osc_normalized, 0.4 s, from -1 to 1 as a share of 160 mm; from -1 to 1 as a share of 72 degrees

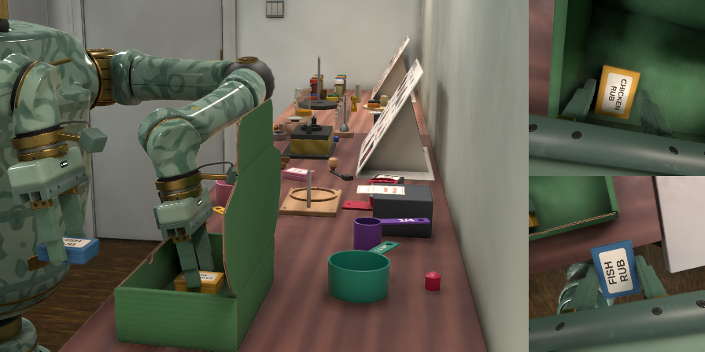R 398 -180 122, 20 5 -98, 30 -95 1, 47. L 467 23 32, 20 6 -98, 29 -96 0, 56. Base. Camera 1069 -853 438, -47 85 -24, 87 49 0

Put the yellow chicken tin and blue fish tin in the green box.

[0.321, 0.230, -0.005, 0.000, 0.000, 0.000, 0.34, -0.034, 0.063, 0.456, 0.000, 0.000, 0.000, -0.01, 0.000, 0.000, 0.000]
